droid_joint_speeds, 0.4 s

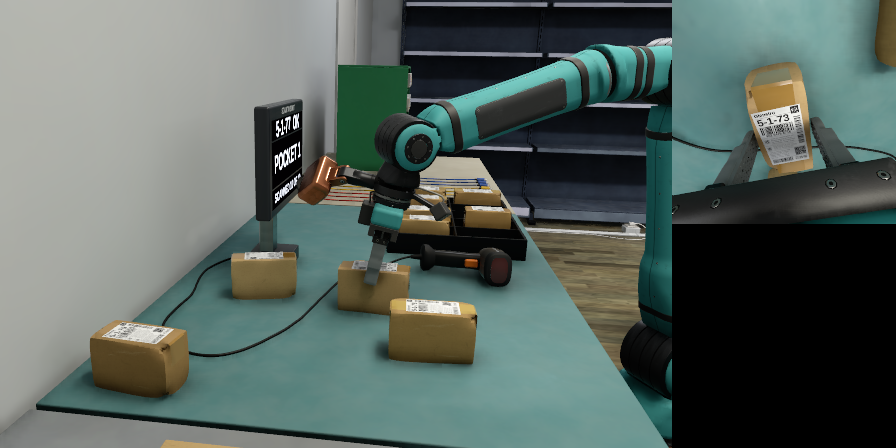R joints -47 4 103 -6 62 28, 536 476 889, 19 7 -98, -36 93 0, 63. Camera 143 1335 1219, 46 -85 -26, -88 -48 2

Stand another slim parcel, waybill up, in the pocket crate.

[0.00, 0.00, 0.00, 0.00, 0.00, 0.00, 0.46]
